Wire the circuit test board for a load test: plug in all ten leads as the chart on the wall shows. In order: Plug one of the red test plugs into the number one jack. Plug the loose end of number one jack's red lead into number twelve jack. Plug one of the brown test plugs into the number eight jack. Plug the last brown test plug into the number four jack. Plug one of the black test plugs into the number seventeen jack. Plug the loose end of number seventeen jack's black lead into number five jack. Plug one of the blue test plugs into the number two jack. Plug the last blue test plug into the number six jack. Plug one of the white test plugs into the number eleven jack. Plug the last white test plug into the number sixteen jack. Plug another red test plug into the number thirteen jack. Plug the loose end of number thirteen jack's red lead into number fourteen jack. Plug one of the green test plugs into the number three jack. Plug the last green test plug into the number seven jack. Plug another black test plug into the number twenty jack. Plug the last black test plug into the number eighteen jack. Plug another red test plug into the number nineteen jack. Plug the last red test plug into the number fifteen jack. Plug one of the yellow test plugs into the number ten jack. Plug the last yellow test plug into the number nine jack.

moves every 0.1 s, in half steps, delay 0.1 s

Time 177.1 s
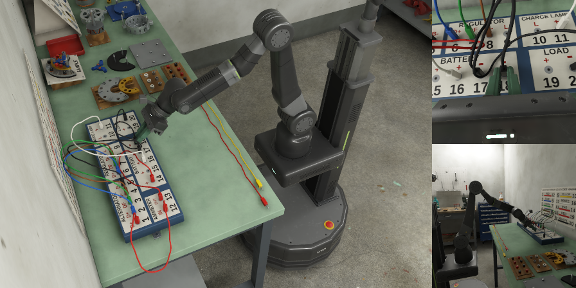C548 R427773504434570471459500591011e543683533

hold
R498512499501500498500
R502502501500500500510
R502498501500500500508
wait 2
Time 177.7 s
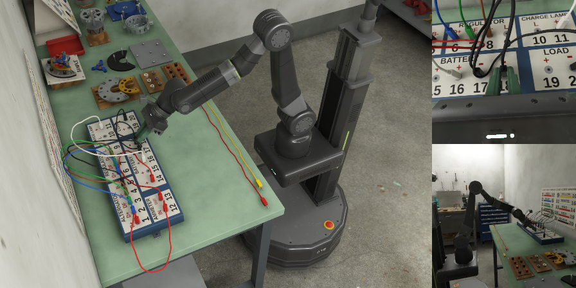C548 R427773504434570471459500591020e543683534

R505494502
R524472511
R544444520
R561426530508494497500
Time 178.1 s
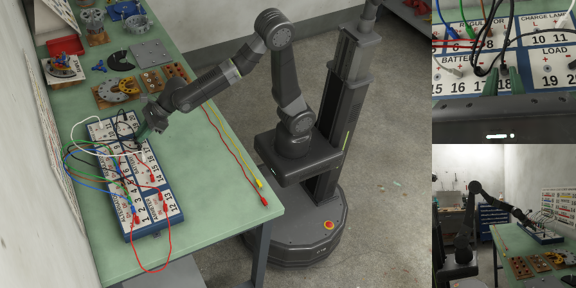C548 R431769505434570471459500591019e550680537

R568422538519486493500
R563438540530476492500
R553456537540468490500
R544472538543466487500
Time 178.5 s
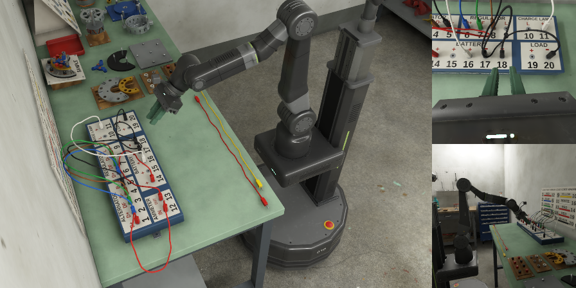C548 R444755513441577475447487584019e565678543

R543482541544466485500
R543492546544466485500
R543500546545466488500
R541504545545466488500
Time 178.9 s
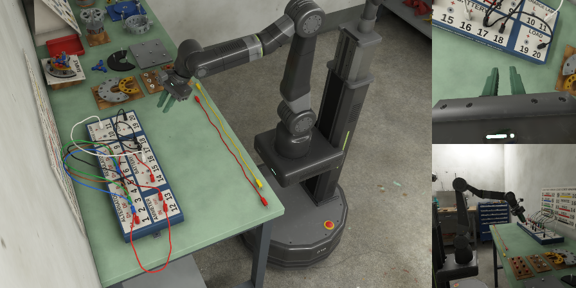C548 R454751523455589489426469560019e569677544

R539506544543466487500
R539510544544466485500
R540512542545466488500
R538514542543468487500
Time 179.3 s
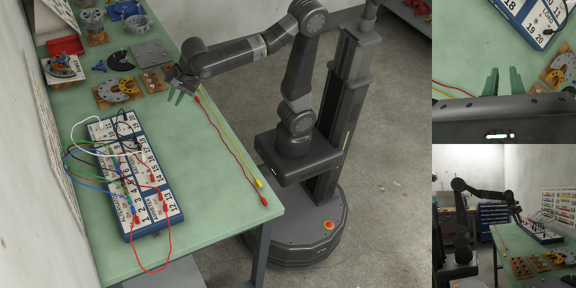C548 R462753532464593510411463526019e572677545

R538514542543468487500
R539516540543466487500
R539518540543466487500
R537518539543466487500
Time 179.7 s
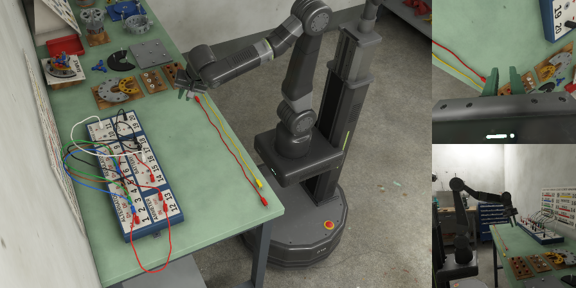C548 R471756542468589531405469490019e575677546

R537518539545466488500
R537520539544466489500
R537526539541468488500
R541542545535472490500
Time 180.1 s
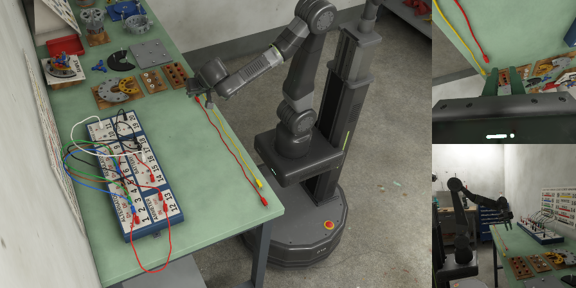C548 R479761550465578551410487458019e578677548

R539556549528478491500
R526558540516488494500
R509554524
R500532509
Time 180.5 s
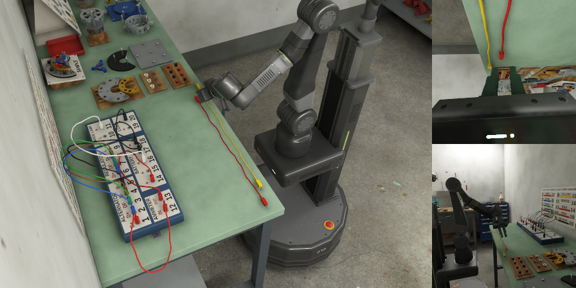C548 R486773559461571559416500445019e577677547

R499510502
hold
hold
hold
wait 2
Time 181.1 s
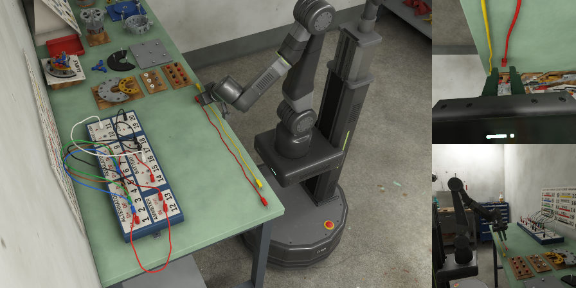C548 R486775560462571559416500445019e576677546

R498500499
hold
hold
hold
R489506519500508500500
